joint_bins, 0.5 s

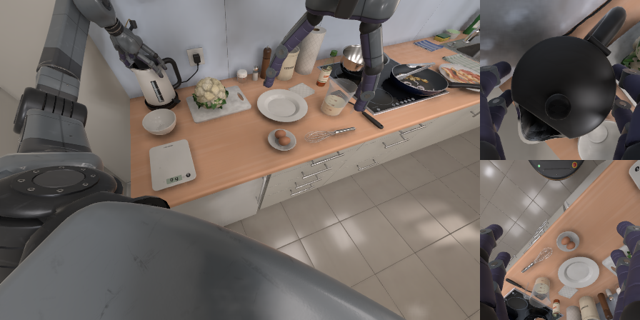R joints 129 30 -88 112 129 -97 -6, 452 23 416, 0 0 -100, 0 100 0, 151, tips 22 -87 176, 22 87 176, -22 87 176, -22 -87 176. L joints 49 67 -14 49 -118 87 -117, 655 759 191, 34 4 -94, 11 -99 0, 135, tips 23 77 176, 22 -76 176, -22 -77 176, -22 77 176. Torso joints 698. Camera 114 30 607, 50 23 -84, 42 -91 0

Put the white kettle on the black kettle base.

128 128 128 128 128 128 128 255 128 128 128 128 128 128 128 128 128 128 128 128 129 127 127 126 127 127 127 228 128 128 128 128 128 128 128 128 128 128 128 128 128
